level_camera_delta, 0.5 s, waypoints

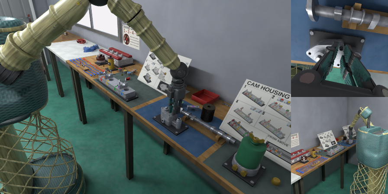R 172 550 826, 1 100 0, 52 0 -85, 16. Base. Camera 641, 1 49 87, 100 -2 0

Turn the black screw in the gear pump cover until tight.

R509500495500385500500
